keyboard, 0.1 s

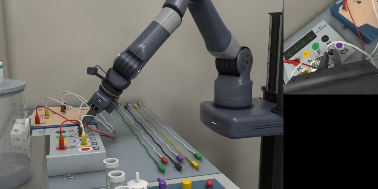R -177 292 1032, -61 79 12, 19 0 98, 18. Base. Camera 1237, 0 20 98, 100 2 0

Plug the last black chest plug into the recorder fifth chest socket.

> d11 r14 s3 k3 e1 l3 z3
